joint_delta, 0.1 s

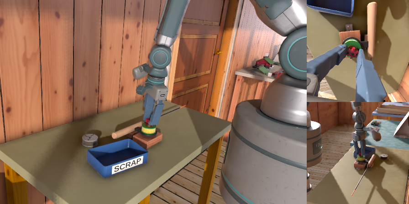R joints -2 42 125 -30 7 146, 489 -2 95, 13 -6 -99, 90 -41 14, 29. Torso joints 318. Camera 1 755 466, 50 -80 -32, -82 -56 11

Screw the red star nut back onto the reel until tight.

R491501495431527717471
